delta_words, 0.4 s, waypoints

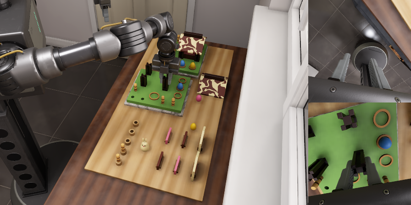R 53 915 996, 0 100 0, 96 0 -26, 24. L -229 796 1318, 0 100 0, 29 0 -96, 40. Camera 1006, 0 73 69, 100 0 0

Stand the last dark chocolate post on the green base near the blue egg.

R down 11 away 1 tipaway 0 close 3 L right 0
